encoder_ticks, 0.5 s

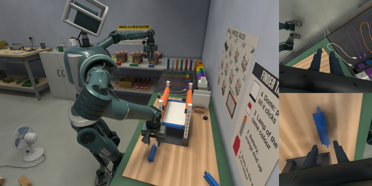R joints 68 109 -104 128 -99 48 -32, 236 -413 59, 13 16 -98, -77 63 1, 41. L joints 109 36 -101 74 -76 95 -50, 550 228 302, 1 0 -100, 100 5 1, 21. Torso joints 422. Base. Camera -61 -939 645, 35 82 -45, 91 -41 -3
2817,3293,868,3508,916,2596,1679,41,3291,2454,899,2890,1188,3124,1482,21,422,0,0,2048

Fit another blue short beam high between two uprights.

2810,3287,857,3502,902,2579,1688,41,3291,2454,899,2890,1189,3124,1481,21,422,0,0,2048
